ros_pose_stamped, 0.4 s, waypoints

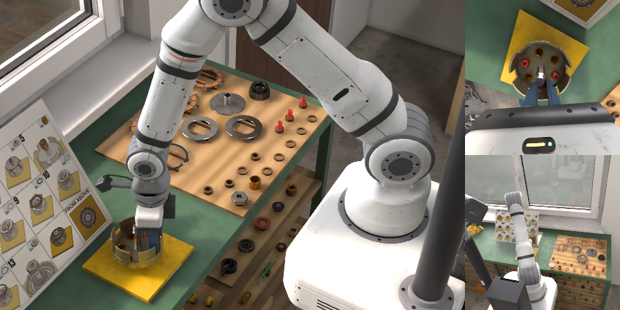R 443 195 60, 0 0 -100, 49 -87 0, 17. Base. Camera -191 1011 1192, 37 -65 -66, -86 -51 2
pose: {position: {x: 0.4428, y: 0.1945, z: 0.0596}, orientation: {x: -0.967, y: -0.255, z: 0.001, w: 0.001}}
gripper: {position: 0.0171}
base: {forward: 0.0000, left: 0.0000, turn_left: 0.000}

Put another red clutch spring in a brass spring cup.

pose: {position: {x: 0.4444, y: 0.1722, z: 0.1196}, orientation: {x: -0.967, y: -0.255, z: 0.002, w: 0.003}}
gripper: {position: 0.0261}
